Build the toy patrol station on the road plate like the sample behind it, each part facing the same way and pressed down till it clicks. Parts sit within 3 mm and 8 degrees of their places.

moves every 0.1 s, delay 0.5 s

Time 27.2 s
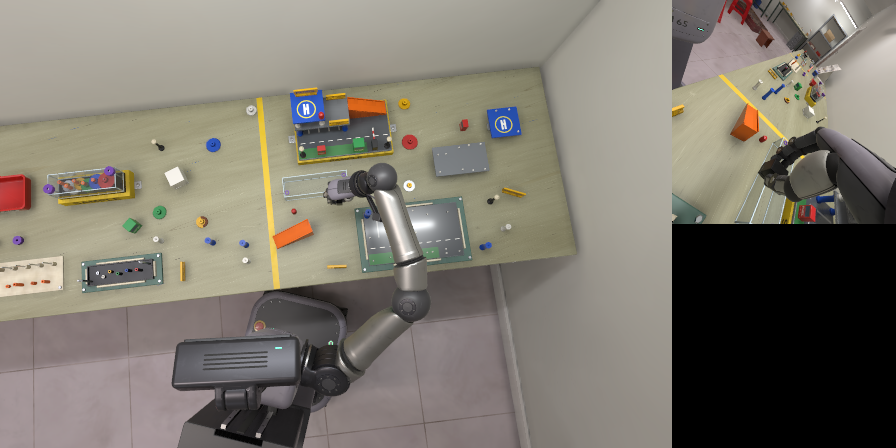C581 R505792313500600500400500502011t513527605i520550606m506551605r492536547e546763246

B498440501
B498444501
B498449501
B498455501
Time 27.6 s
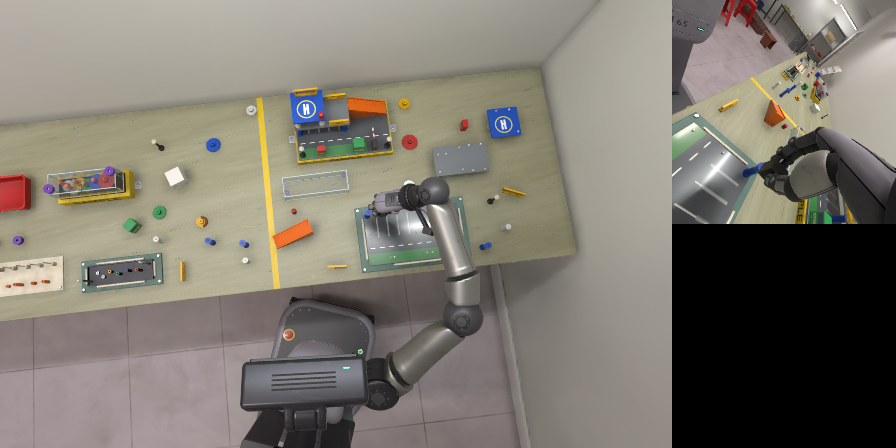C581 R535792305500600500400500502011t513527605i520550606m506551605r492536547e576763238

B498461500
Rt503513496m499494497r500501500 B499468500
B499476501
B499483501
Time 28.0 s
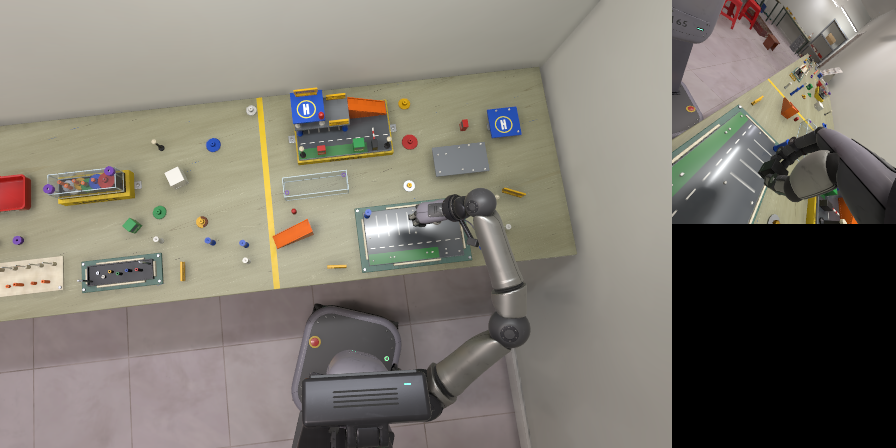C581 R556792299500600500400500502011t513527605i520550606m506551605r492536547e595763233

B499491500
hold
hold
hold
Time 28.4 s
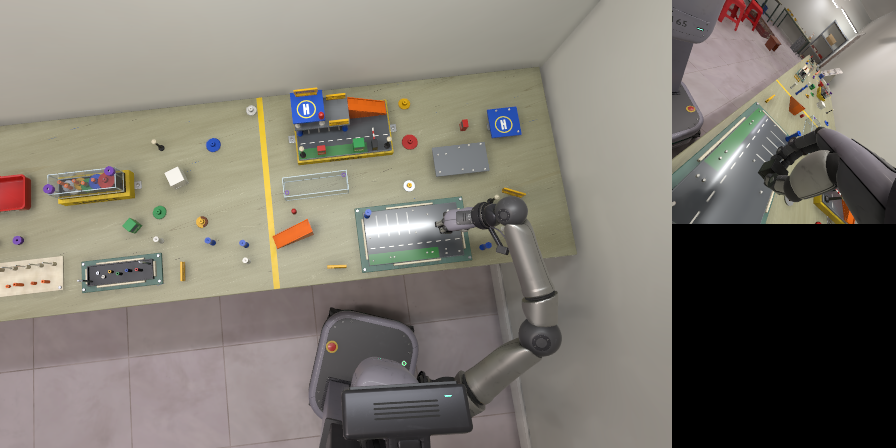C581 R572792295500600500400500501011t513527605i520550606m505551605r492536547e612763229

hold
Rt501513496m500495498
hold
hold
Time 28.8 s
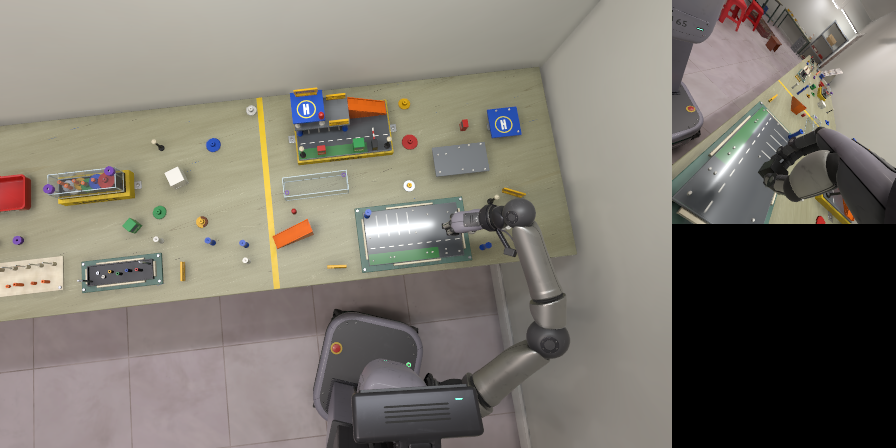C581 R574792294500600500400500501011t514526605i520550606m505551605r492537547e616763227

R500510493500498500500
R501522487500495500500
R503537479500493500500
R503546475500491499500
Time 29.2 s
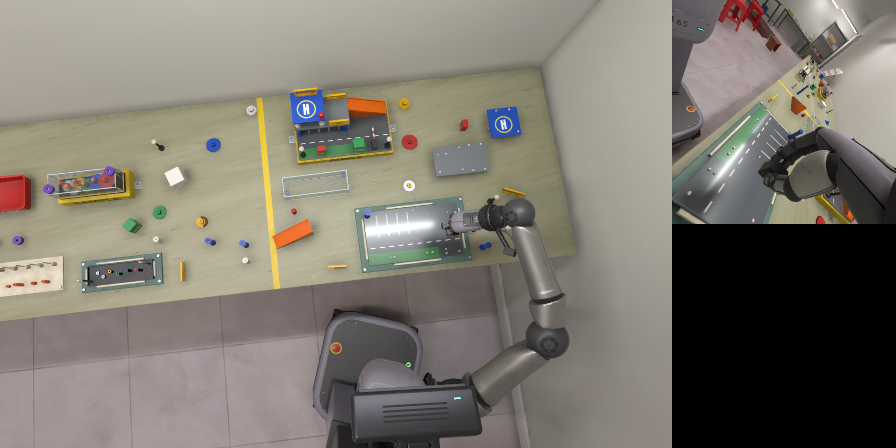C581 R574792294500600500400500501011t514527605i520550606m505551605r492537547e616763227

R502545476500492499500
R501539481500494500500
R500528489
R500519495
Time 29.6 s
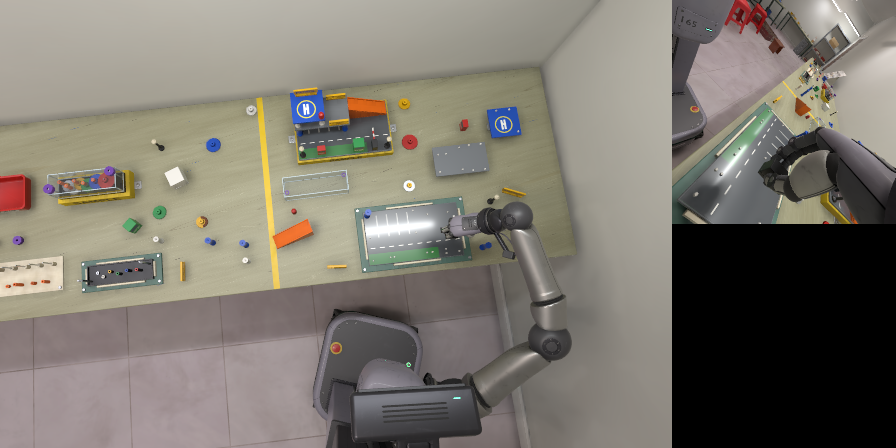C581 R575797291500600500400500498011t514527605i520550606m506551605r492537547e618764226

R499511499t500513496
R499507500
hold
hold
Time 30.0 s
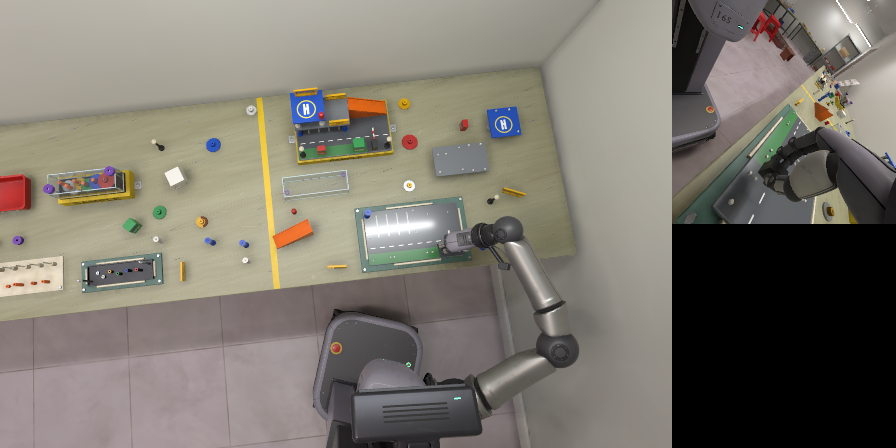C581 R576813284500600500401500489011t514527605i520550606m506551605r492537547e624770221

hold
R499500500498500501500
R500502501496500501500
R500505501
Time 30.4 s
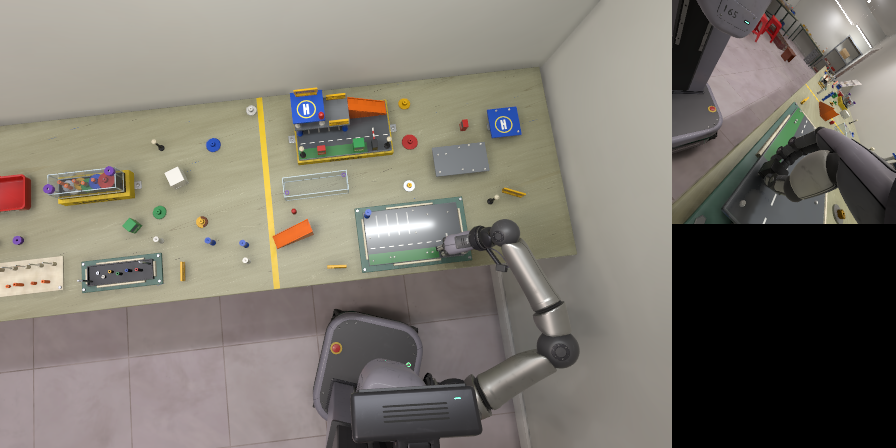C581 R576817283500600500401500489011t513527605i520550606m506551605r492537547e626772221

R500506500
R499505499
R499503499
hold
hold
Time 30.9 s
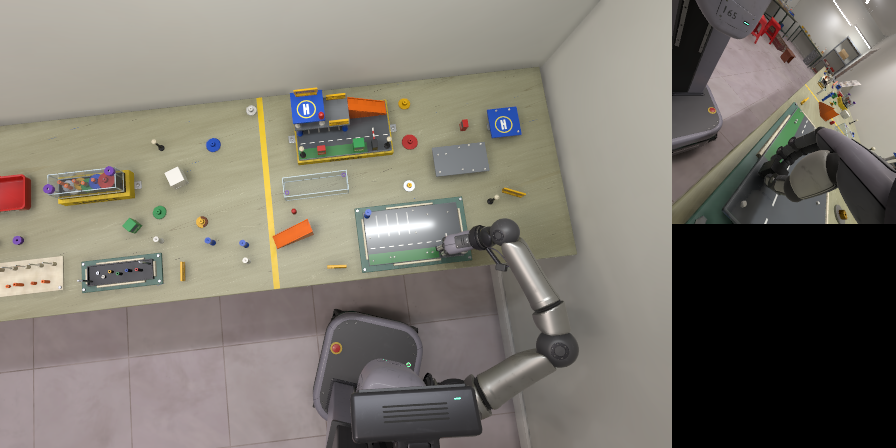C581 R576818283499600497401499489011t513527605i520550606m506551605r492537547e625772222

hold
R499501500t502516495i498492497m499494498
R499502500t503525489i497487495m499489495r500499501
R500505500t504531485i497483493m499486493
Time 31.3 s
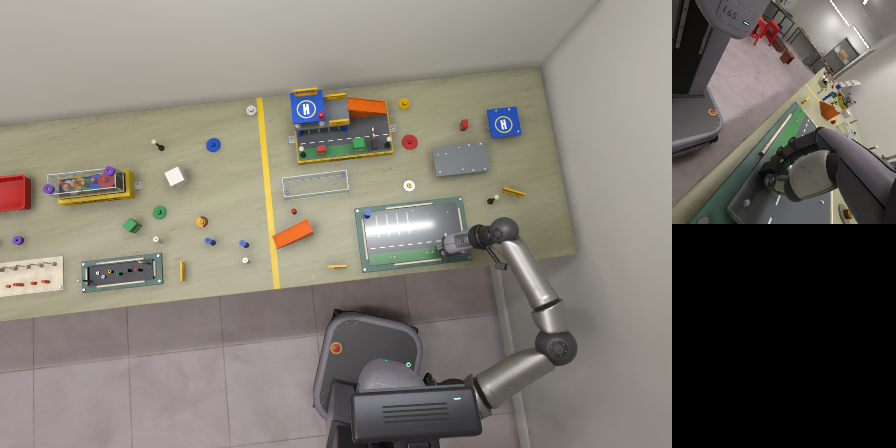C581 R576820283499600496401499489011t513527605i520550606m506551605r492537547e625773222

R500507500
R500509500t504531485m499485493
R500511500r500501499
R501512500
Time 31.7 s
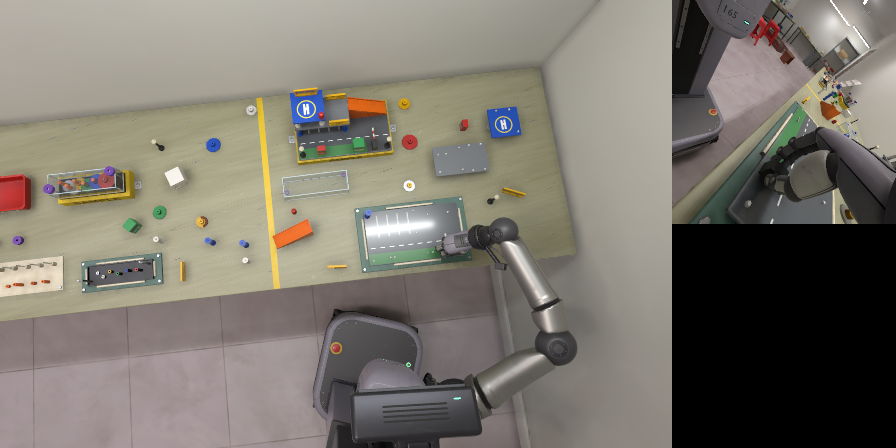C581 R576820283499600496401498489011t513527605i520550606m505551605r492537547e625773222

R501513501
hold
hold
R500508500
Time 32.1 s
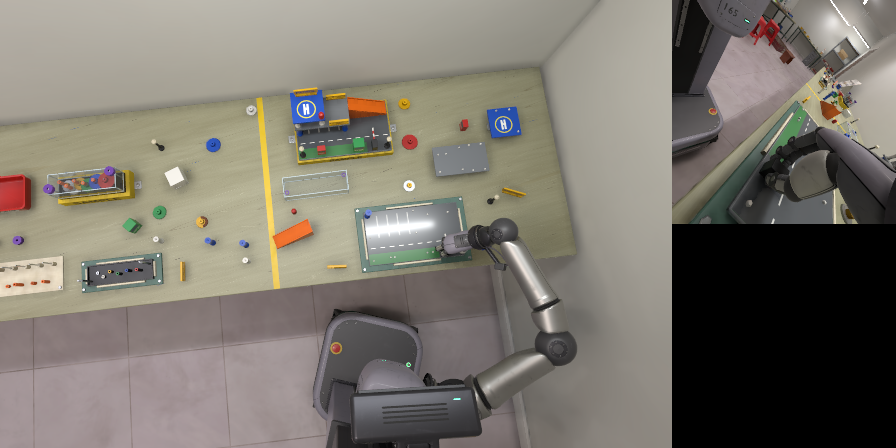C581 R576820283499600497401498489010t513528604i522550606m505551605r492536548e625773222

R500504500
R499501500
R499500500499500500500t503524490i496488495m500488495
R499499500t501509498i499496499m500496499e501504501
Rt500499500i500501500m500501500e501504501
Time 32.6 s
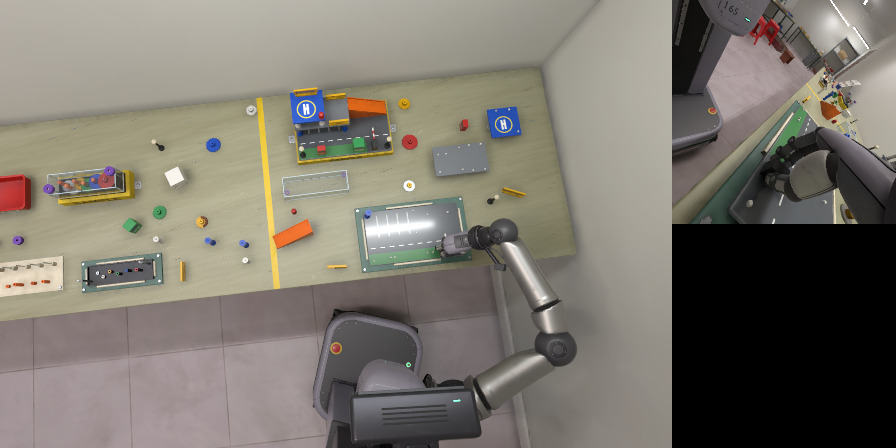C581 R576821283498600497401498489009t513528604i522550606m504550605r492537547e625773222

R499500500t500498500i501502500m500502500
Rt500497499i501503499m500503499
Rt500496500i501504500m500504500
Rt500494500i500507500m500507500r500499504
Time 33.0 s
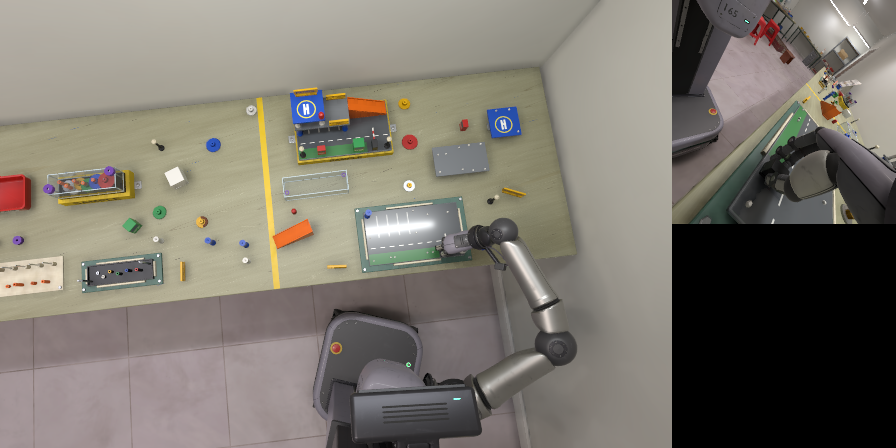C581 R576820283499600496401498489010t513528604i521550606m504551605r492537547e625773222

Rt500496500i499506500m501504500r500497505
Ri498503500r500498506
Rr500499505
R500498500
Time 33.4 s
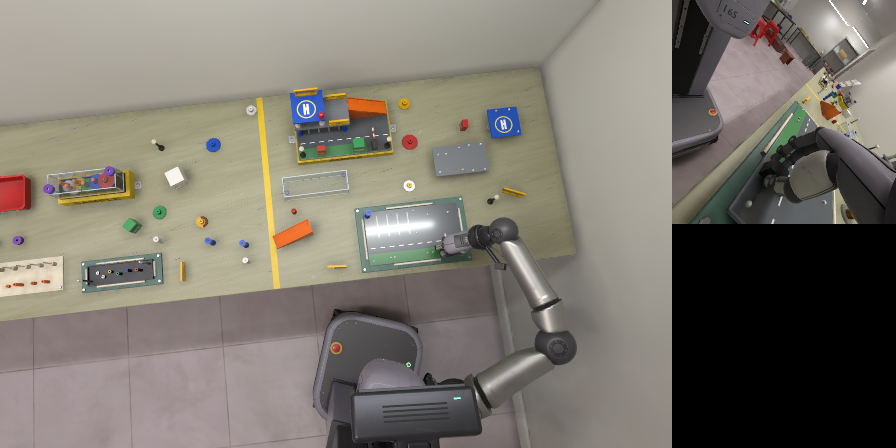C581 R576820283499600496401498489015t513525605i521552606m504553605r492537547e625774222

R502489502500502500500r500500502
R506479507500506500500
R515474517501516500500r500500501
R524475528501525499500
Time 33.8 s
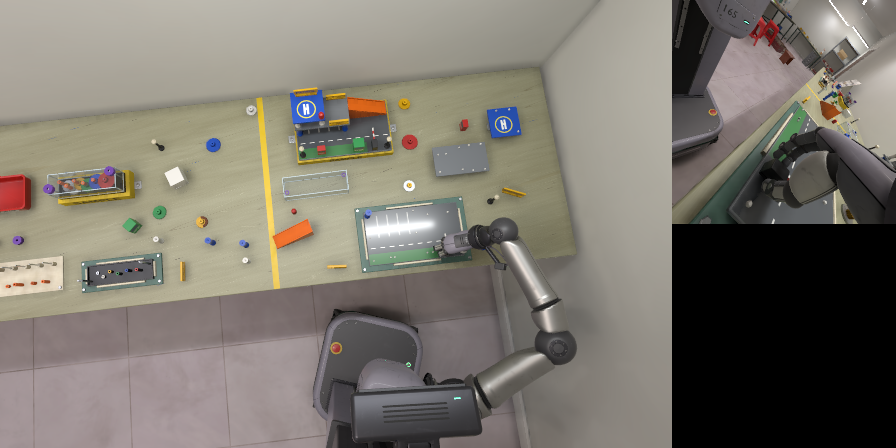C581 R576820283499600496401498489026t512520604i521559605m505558605r492534551e626774222

R531479534501531499500
R533482537501533499500t500499500i500502500m500502500
R534485537501533499500
R534486537501534498500
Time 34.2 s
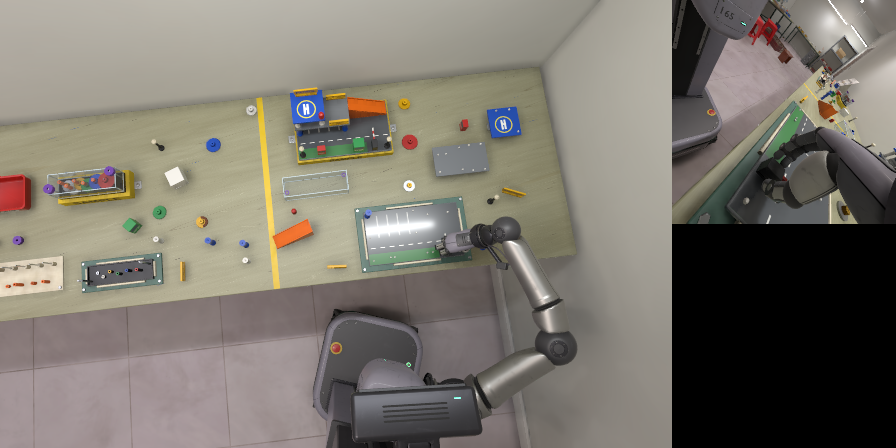C581 R578816285498600496400498493026t512520604i520559606m505558605r492534555e625772221

R534487537501534498500t500499500
R533488537501534498500
R532490537501533498500
R531492535501531498500
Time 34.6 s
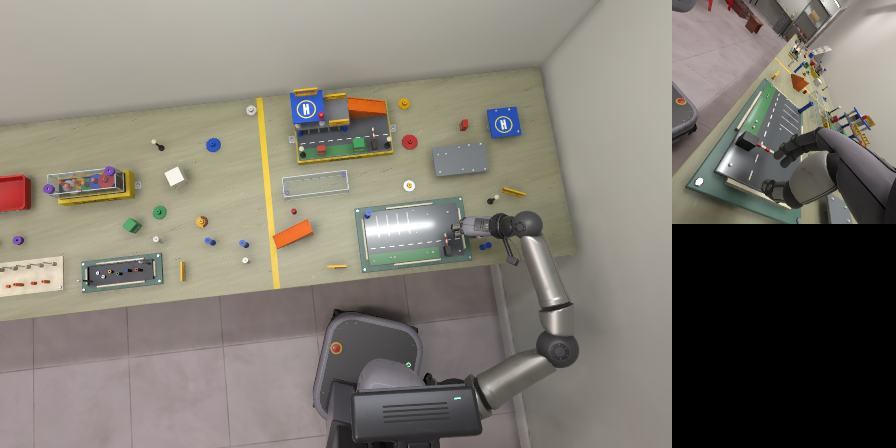C581 R589809297498600498405499530027t512520604i520559606m505559605r492534555e624769221

R526498529501526499500
R519503521501519499500
R510508512501511499500
R504509505
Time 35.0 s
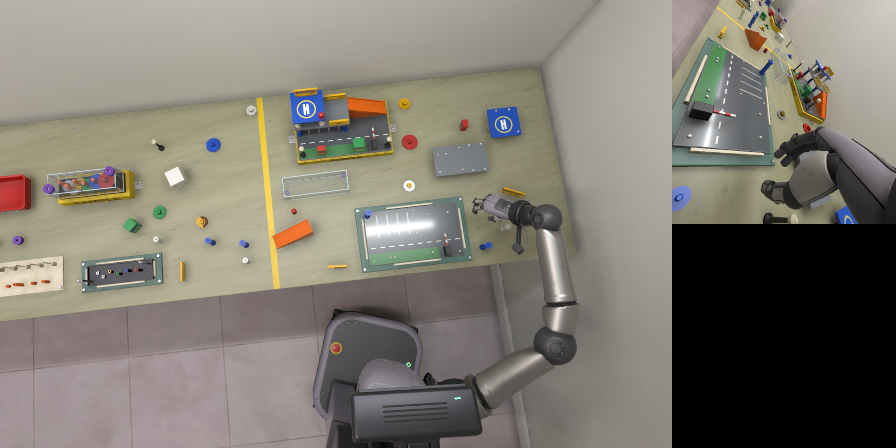C581 R600805309499600499422500563029t512519604i520560606m505560605r492534555e622767223

R500507501
hold
hold
hold
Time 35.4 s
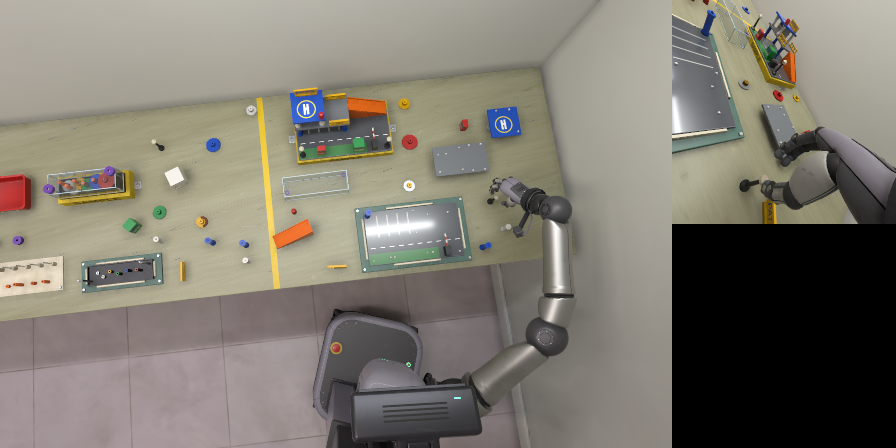C581 R610804320500600499447500585029t512519604i520560606m505560605r492534555e617766228

hold
hold
hold
hold
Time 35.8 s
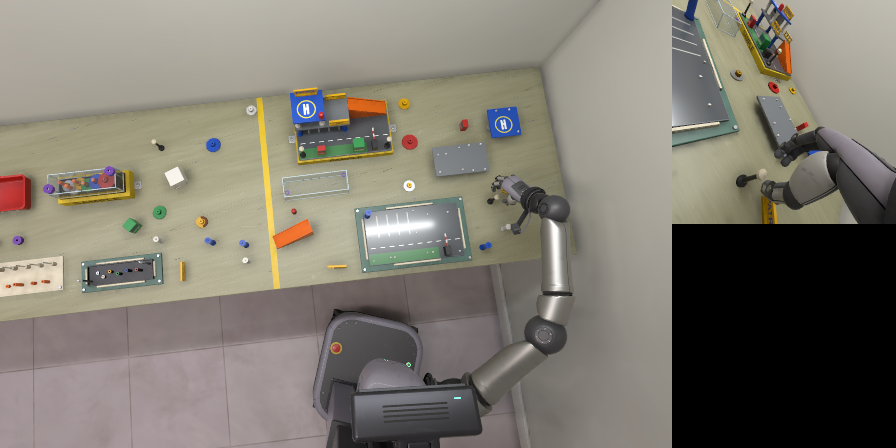C581 R611807321500600500451500587029t512519604i520560606m505560605r492534555e617767229

R498498499
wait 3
R500506499500501500500e504505499
R500513498t500504500i500495500m500496500
R500518498t500505500i500494500
R499516499i500494500m500495500
R499511499t500504500i500494500m500495500
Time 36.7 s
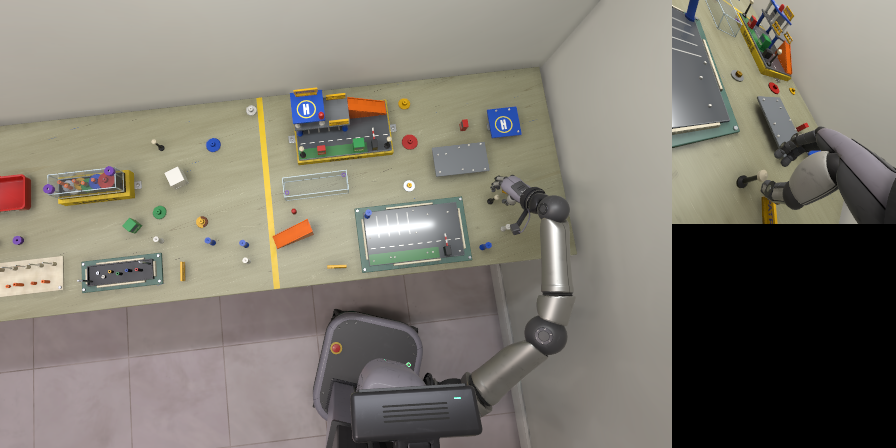C581 R611806321500600500451500587029t512519604i520560606m505560605r492534555e617767229

Rt500503500i500494500m500495500
Rt500503500i500494499m500495500
Rt500504500i500493499m500495500
R499499500t500504500i500494500m500495500
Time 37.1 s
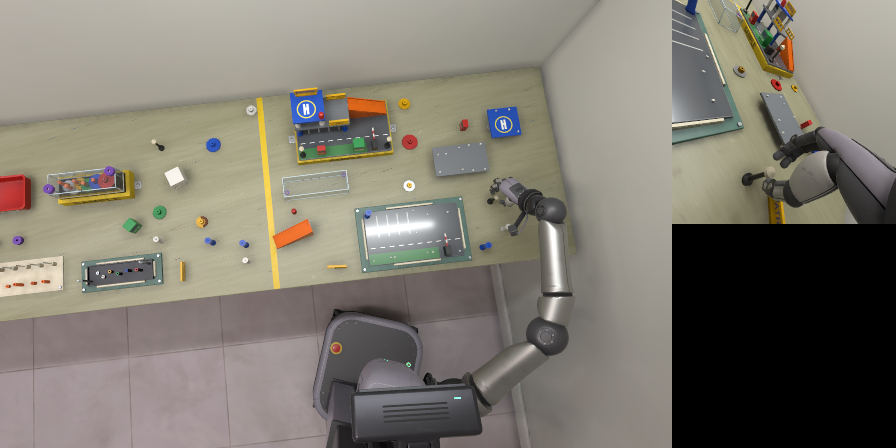C581 R611812321500600500452500588020t512523604i520555606m505556605r492534555e619769228

Rt500504500m500495500
Rt500502499i499500499m500499499
R499497499t501506498i499499498m500498498r500500499
R498488498t501511496i499497498m500496497r500500497
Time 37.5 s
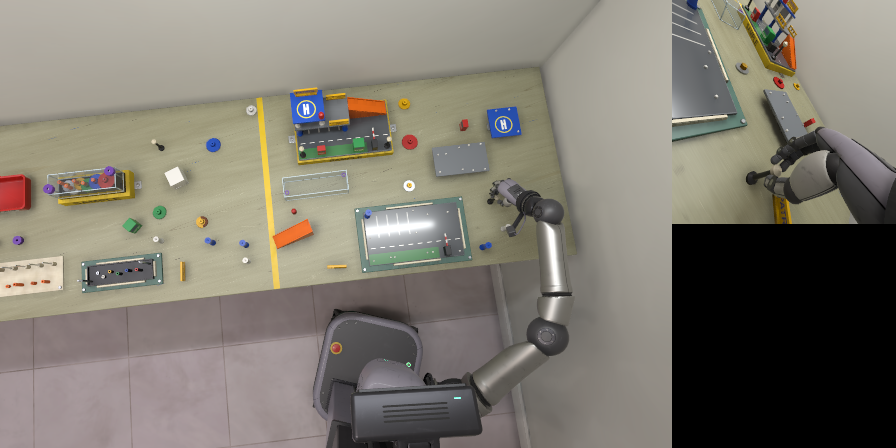C581 R611813321500600500452500587012t512526604i520549605m505551605r492534555e619770228

R495477494t501511497
R487469482i499495499m500495498
R479467469r500500498
R472472458r500500498
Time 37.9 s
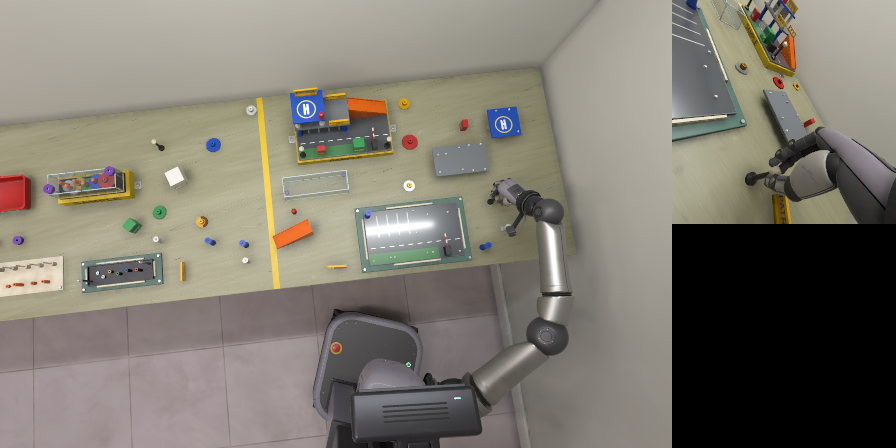C581 R611813321500600500452500587008t512526605i520546605m505549605r492534555e619770228

R467479452r500500498e518484455
R465486449501500500500
R464491448i499495498r500500498
R464497449
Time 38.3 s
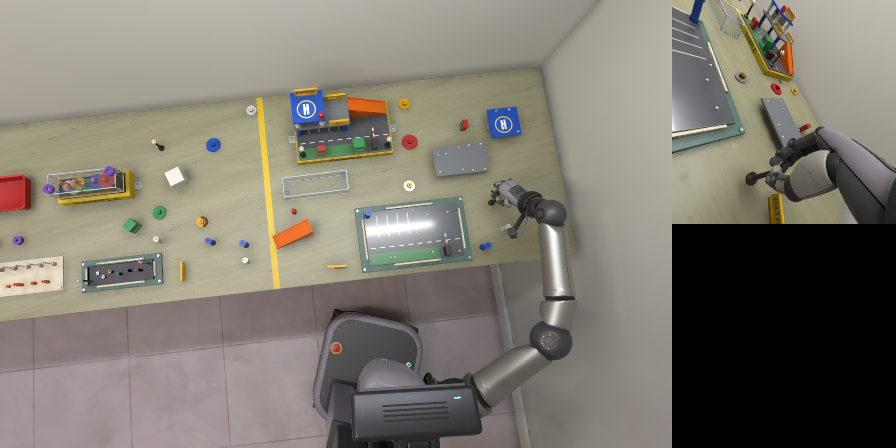C581 R608804316500600500452500587006t513529604i520546605m505549605r492534552e621764222

R466504452
R474513463r500501498
R483519476
R491519489
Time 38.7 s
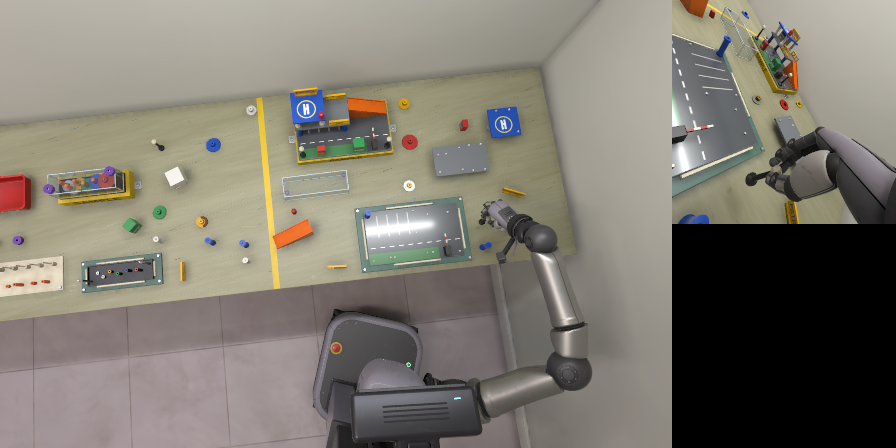C581 R598799301501600501452499588006t513529604i520546605m505549605r492534550e625759211

R496516496500500500500
R498510499r500501499
R499506500
R499503500
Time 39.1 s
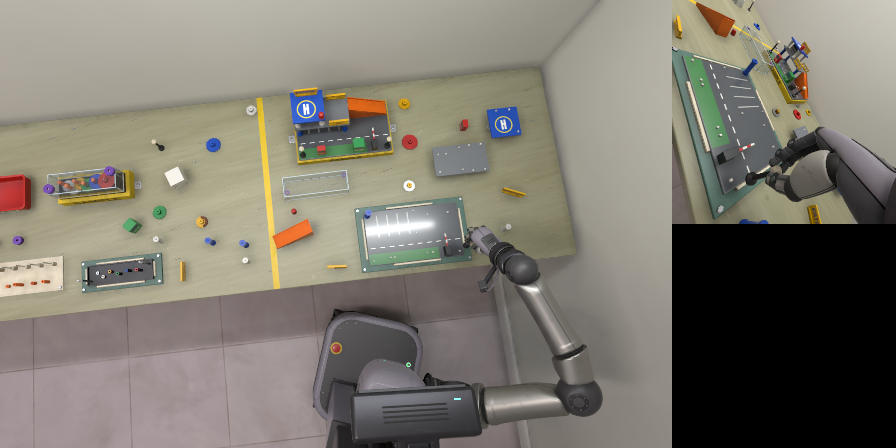C581 R587801285501600502452499588006t513528604i520546605m505549605r492535548e629758198

hold
hold
hold
hold
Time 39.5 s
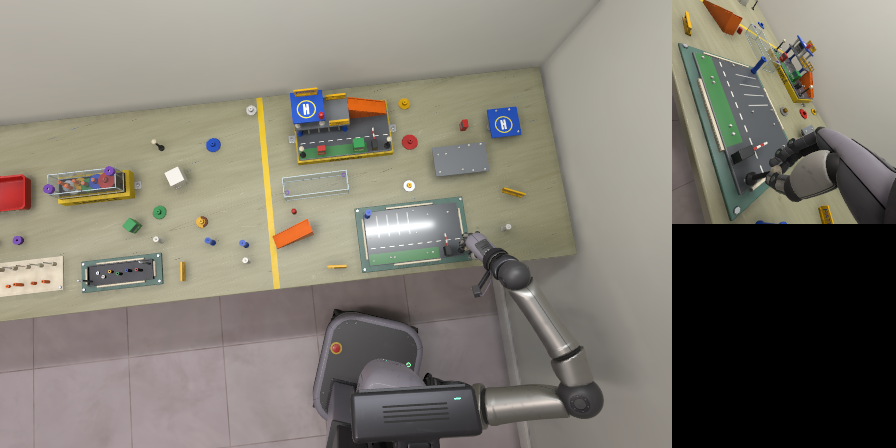C581 R585806283500600502452499588006t513528604i520546605m505549605r492536547e630759196

hold
hold
R500500501
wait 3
R499501499
R499503499499500500500
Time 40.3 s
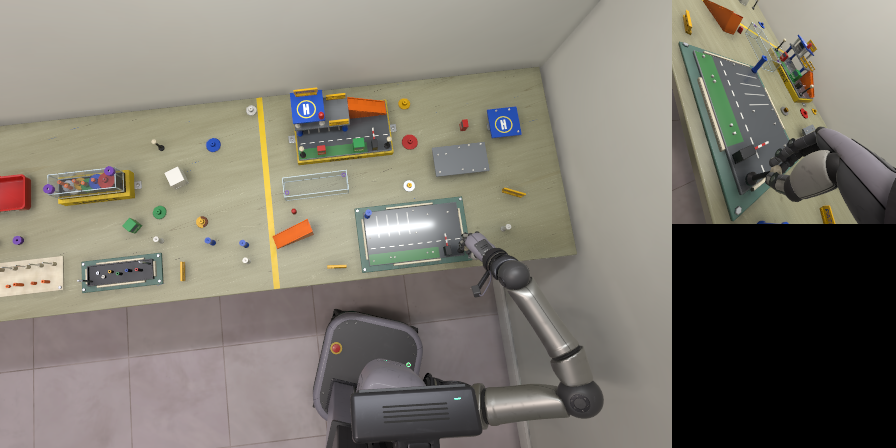C581 R585807284500600502452499588006t513528604i520546605m505549605r492536547e630759196

R499505499
R499506500
R499505500
R499503500
hold
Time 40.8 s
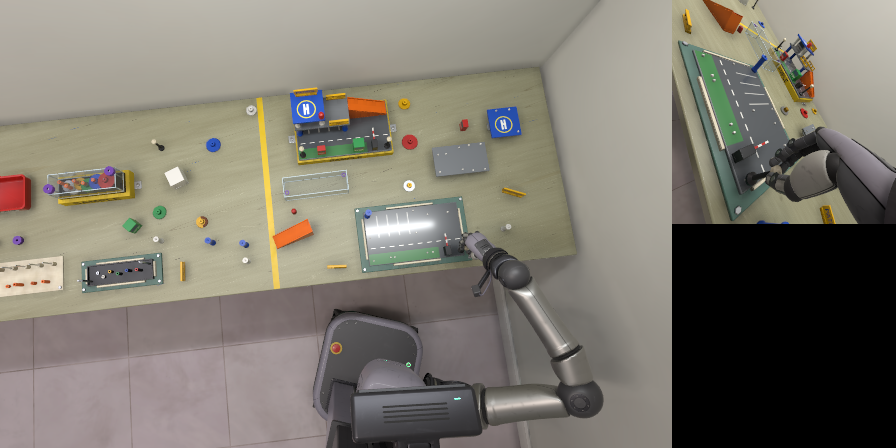C581 R586807284500600502452499588006t513528604i520546605m505549605r492536547e630759196

R499501500
hold
hold
R499500500t500505499i499498499m500497499
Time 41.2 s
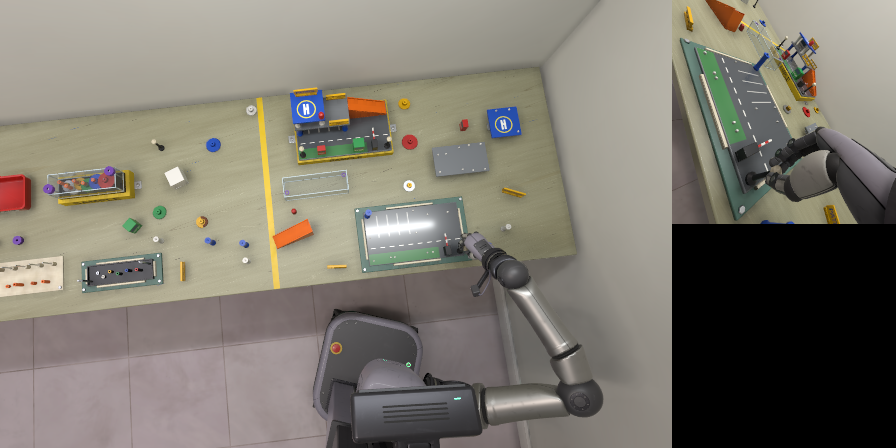C581 R586809284500600501452499588006t513528604i520545605m505549605r492536547e630760197

R499499500t501500500i500500501m500499500
R499498500t500499500i500502500m500502500
R499497500t500497500i500503500m500503500
R500493500t500497500i500504500m500504500e502503500
R500489500499500500500t500493500i500510500m500507500r500499502
R500489500t500496500r500498505
R500492500t500506500i500497500m500495500r500498509
Rt500507500i500495500m500495500
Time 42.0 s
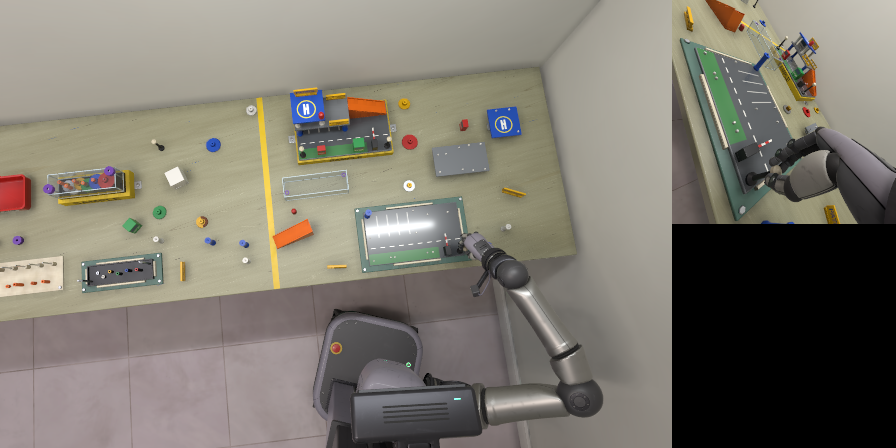C581 R585809284500600501452499588009t513527604i520547606m505550605r492536547e630760197

Ri500494500m500495500
R499501500t500504500m500497500r500500501
Rt500504499i499497499m500497499
R499502500t500503500i500498500m500497500
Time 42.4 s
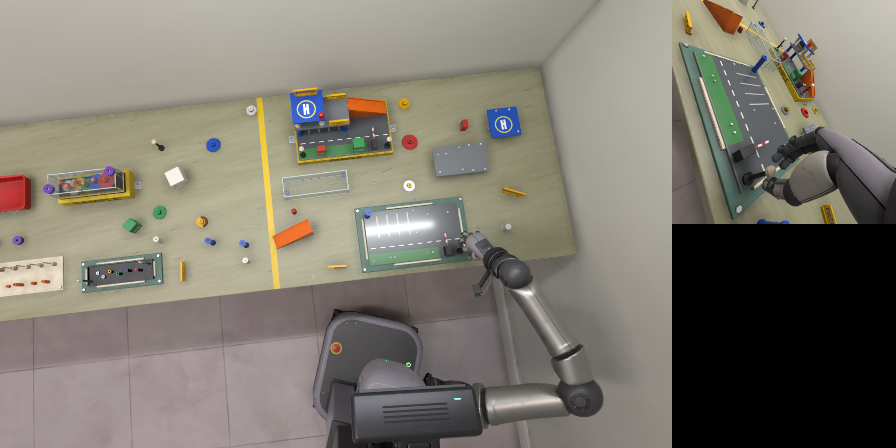C581 R586806284500600500452500588021t513522604i520555605m505556605r492535549e630760197

R499502500t500503499i499497499m500498499
R499505499t500506498i499496499m500497499r500500498
R500507499t500501500i500499500m500499500r499500500
R500508500t500504499i500498500m500498500r500500499
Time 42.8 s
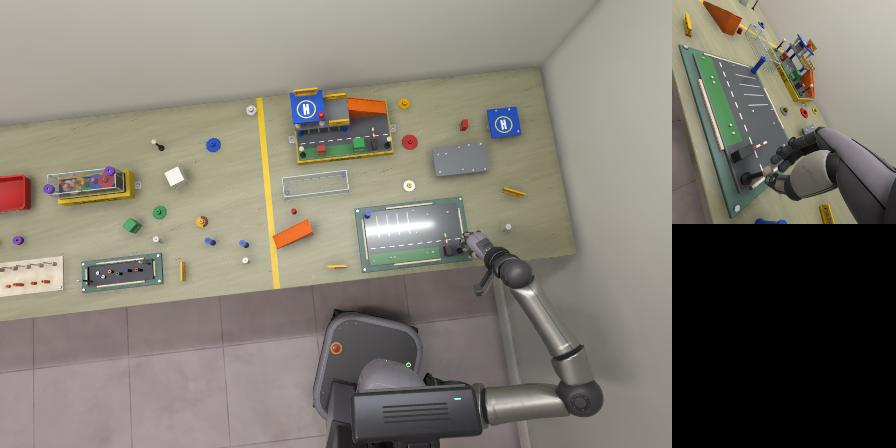C581 R586806284500600500452500588008t513529605i520549606m505550605r492534556e630760197

R500509500t500504499m500498500r500500498
R500509500m500497499
R500509500i499498499r500500498
R500509499r500500498
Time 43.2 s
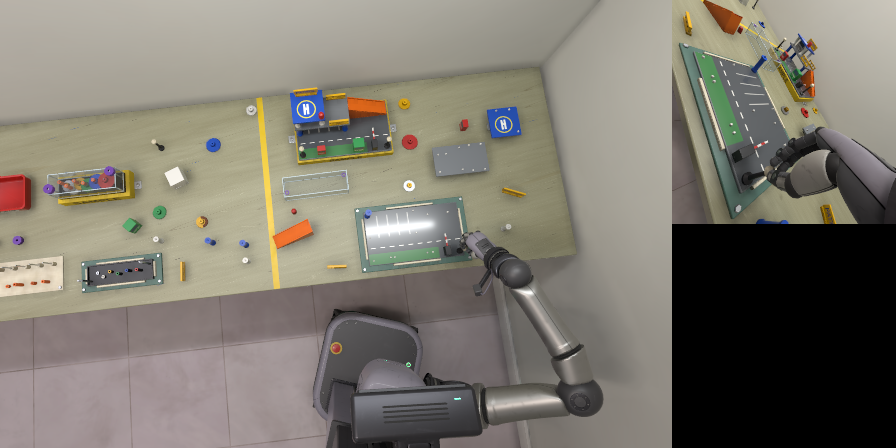C581 R586807284500600500452500588001t513533604i519546605m505547604r492534555e630760197

hold
Rr500501498
Rm500497498
Rt501503499
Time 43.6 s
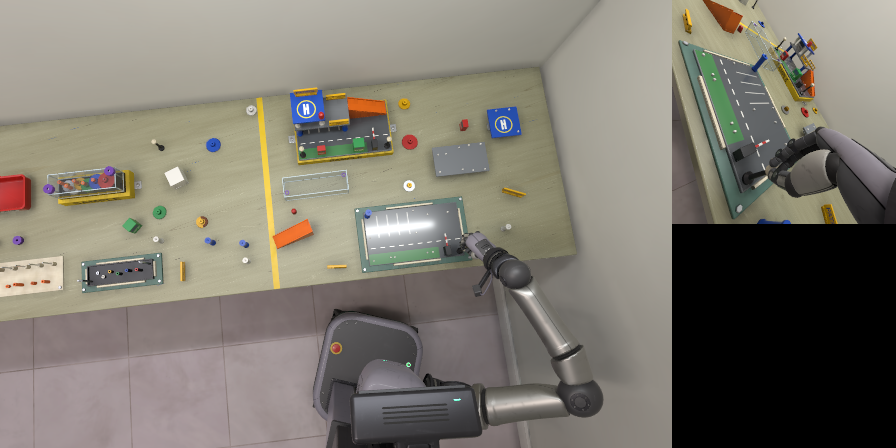C581 R586808284500600501452499588000t513534603i520546605m505547605r492534553e630760197

hold
R499506500
R499503500t500502500i500498500m500497499
R499501500t500501500i500499500m500499500
R499500500t500499500i500501500m500501500
R499500500t500498500i500503500m500502500
R499498500t500496500i500504500m500504500
R503490500t500495500i500505500m500505500
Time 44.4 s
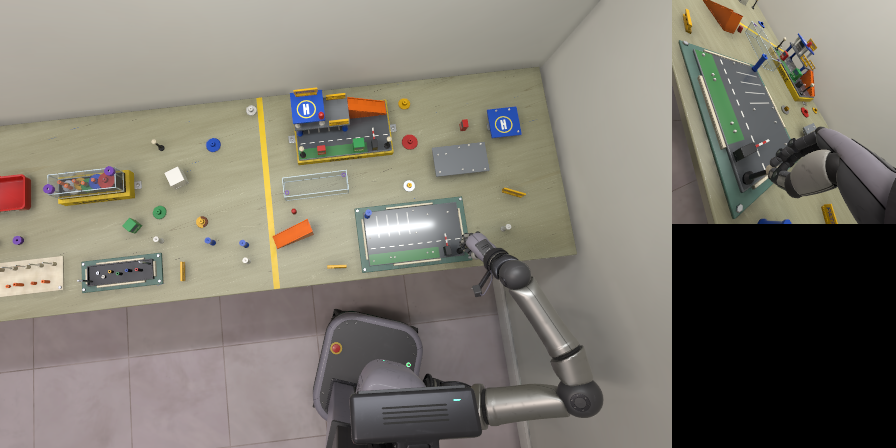C581 R586808284500600501452499588000t513534603i519546605m505548605r491535550e630761197

R511482502t500491501i500509500m500506500r500499502
R527483505t500492501i500507500m500505500r500499504
R542492507
R542504507500499500500r500500503
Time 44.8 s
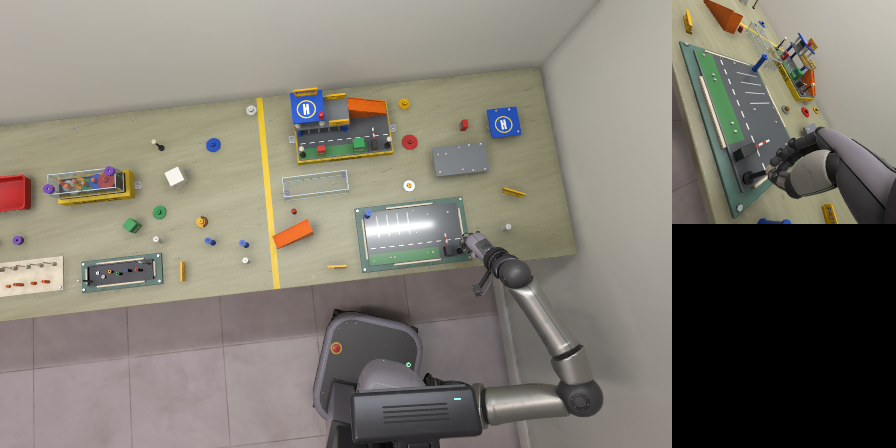C581 R586807283500600500452500588002t513533603i520547605m505549605r491535550e630760197

R533513506t500495500i500503500m500504500
R518515504t500494500i500505500m500505500
R507513502r500500501
R501508500
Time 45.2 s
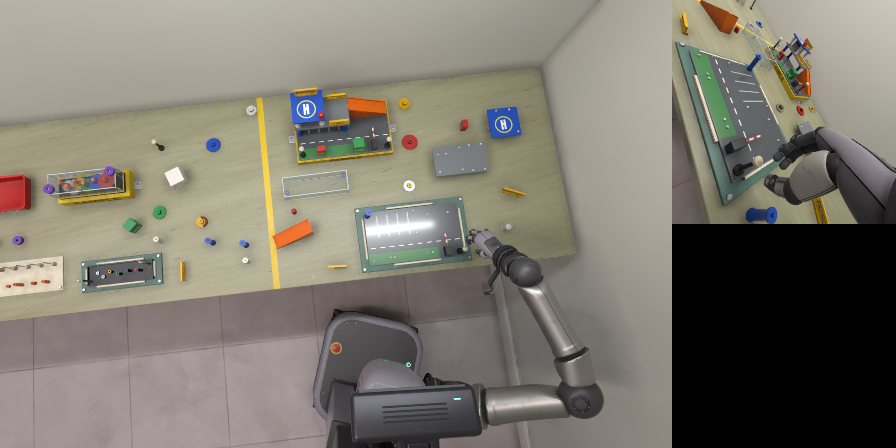C581 R594802285500600500452500588019t513524604i520556605m505556605r492534553e631762195

hold
hold
hold
R499504500
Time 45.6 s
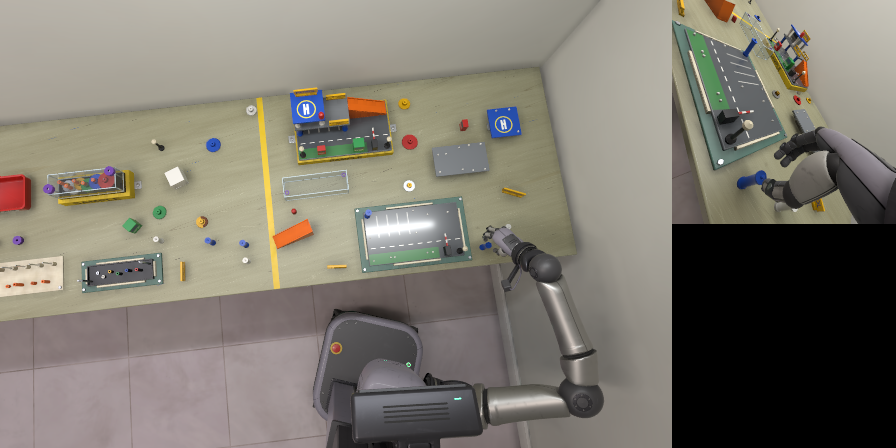C581 R603807287500600500451500587029t513519604i520561605m505560605r492534555e633765195

R499510500
R500517500500501500500
R500520500t500504500i500497500m500496500
R499519499t500505500i500496500m500495500e503509501
R499515499i500496500
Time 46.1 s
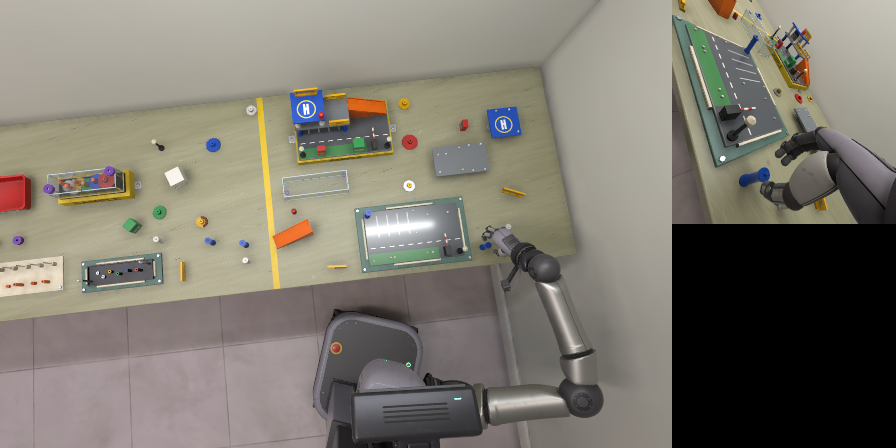C581 R603808286500600500451500587031t513518604i520561605m505561605r492534556e633766195

R499508500t500504500i500496500m500495500
R499503500t500503500i500496500m500495500
Rt500503500i500496500m500495500
Rt500503500i500496500m500495500
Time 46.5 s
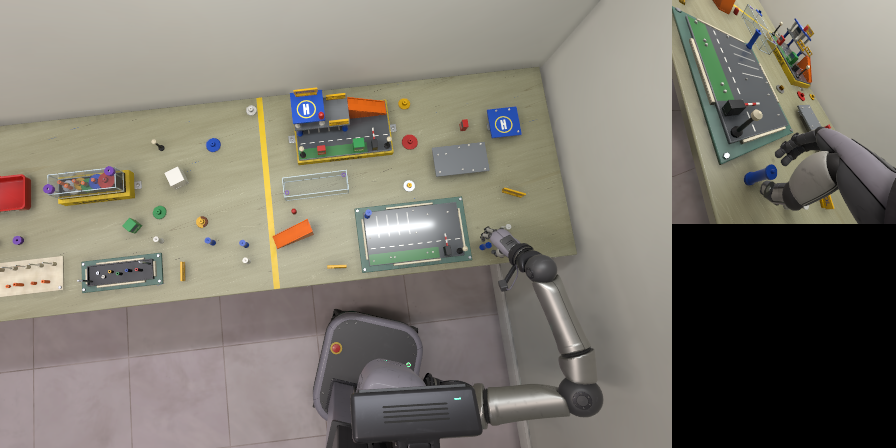C581 R604814286500600500452500588028t513519604i520560605m505559605r492534556e634768195

Rt500503500i500496500m500495500
Rt500504500i500496500m500495500
Rt500504500i500496500m500495500
Rt500499500i500496500m500500499
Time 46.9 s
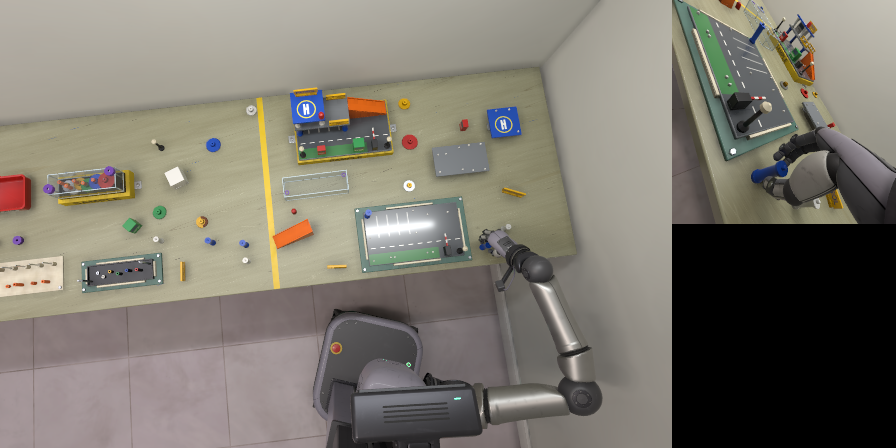C581 R604817286500600500452500588019t513523604i520556605m505554605r492534556e634769195

Ri500496500m500501499
Ri500495500
Ri500495500
R499498500t500503500i500499500m500499500
